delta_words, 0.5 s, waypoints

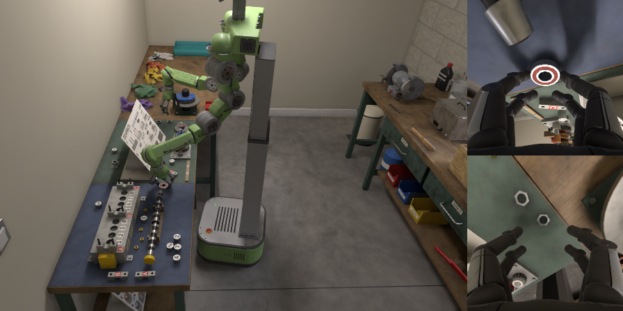R -361 1121 2042, 0 100 0, 60 0 80, 71, tips 19 -43 146, 18 43 147, -18 43 147, -18 -42 147. L -300 1190 1395, 13 94 32, -93 0 37, 42, tips 19 29 146, 18 -30 146, -18 -20 144, -18 20 145. Base. Camera 2023, 3 58 81, 100 -5 0

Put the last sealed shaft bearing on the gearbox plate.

R right 0 close 1t500500500i500499500m500500500r500500500 L left 1 up 5 tipaway 0 close 16t500487496i500517495m500509497r500492497 B500500500
